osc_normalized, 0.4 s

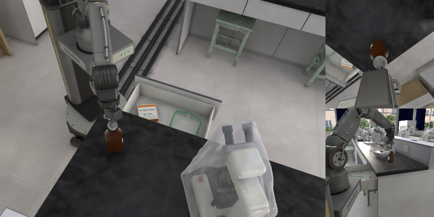R 593 -291 345, 23 -12 -97, -2 -99 12, 0. Camera 1015 -580 1094, -38 50 -78, 71 69 9

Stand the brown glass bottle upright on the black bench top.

[0.268, 0.389, 0.000, 0.000, 0.000, 0.177, 1.00]
